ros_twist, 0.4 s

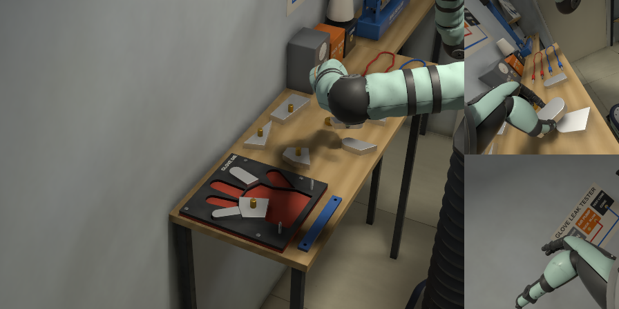R 480 -73 482, 58 79 17, 81 -59 -5, 81, tips 13 -10 103, 18 89 104, 3 89 105. L 440 52 87, -21 -7 -97, -36 93 1, 15, tips 13 -19 104, 13 -57 106, 5 -37 53. Base. Camera -44 1471 1096, 40 -69 -60, -87 -49 -2

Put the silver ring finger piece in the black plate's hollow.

right_twist: {linear: {x: 0.000, y: 0.000, z: 0.000}, angular: {x: 0.00, y: 0.00, z: 0.00}}
right_gripper: {position: 0.081}
right_thumb: {thumb_x: 0.000, thumb_y: 0.000, thumb_z: 0.000}
right_index: {index_x: 0.000, index_y: 0.000, index_z: 0.000}
right_middle: {middle_x: 0.000, middle_y: 0.000, middle_z: 0.000}
left_twist: {linear: {x: 0.081, y: 0.180, z: 0.000}, angular: {x: 0.00, y: 0.00, z: 1.43}}
left_gripper: {position: 0.000}
left_thumb: {thumb_x: 0.000, thumb_y: 0.000, thumb_z: 0.000}
left_index: {index_x: 0.000, index_y: 0.000, index_z: 0.000}
left_middle: {middle_x: 0.000, middle_y: 0.000, middle_z: 0.000}
cmd_vel: {linear: {x: 0.000, y: 0.000}, angular: {z: 0.000}}
